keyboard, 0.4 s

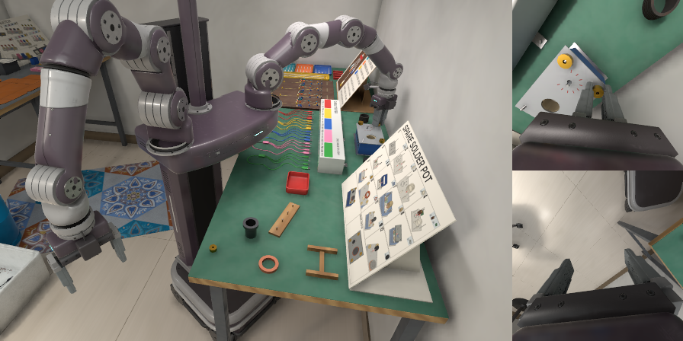R -329 542 403, 0 100 0, 70 0 71, 94. L 517 603 1187, 0 100 0, 90 0 44, 20. Base. Camera 1482, 0 58 81, 100 0 0

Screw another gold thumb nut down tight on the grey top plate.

L> e44 z10
